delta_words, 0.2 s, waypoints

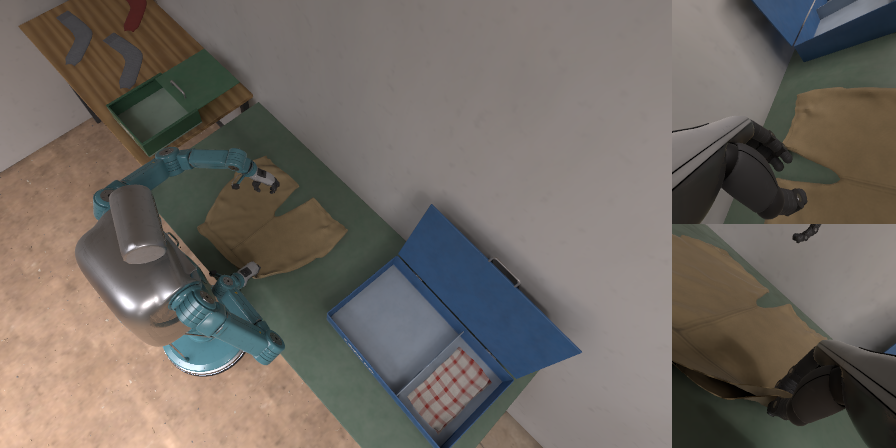R -265 1792 565, 6 99 13, 71 -14 69, 0, tips 15 37 125, 21 51 126, 8 50 125. L -217 1622 866, -9 100 -1, -99 -9 -4, 35, tips 15 -22 124, 21 -72 125, 4 -72 125. Base. Camera 1827, 4 91 41, 100 -4 0

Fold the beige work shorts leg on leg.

R right 0 tipaway 1 tipright 1t505534484i498478489m497490494 L right 76 down 10 near 11 cw 4 tipright 2 open 1t500500500i500499500m500499500 B500500500
